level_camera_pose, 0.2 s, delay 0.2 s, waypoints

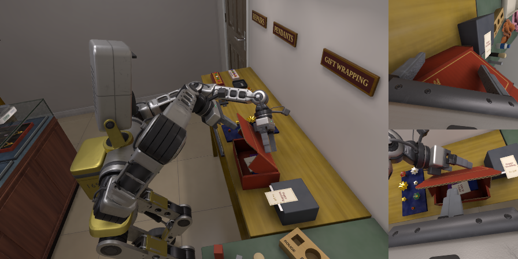R 71 499 663, 69 72 6, 8 1 -100, 0. L 212 629 655, 6 71 -70, -41 -62 -67, 110. Base. Camera 728, -9 60 80, 99 14 0
R518625416569572506508501400000 L553657414506571430459438433110 B500500500

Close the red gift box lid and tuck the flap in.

R522621416558581502503500400000
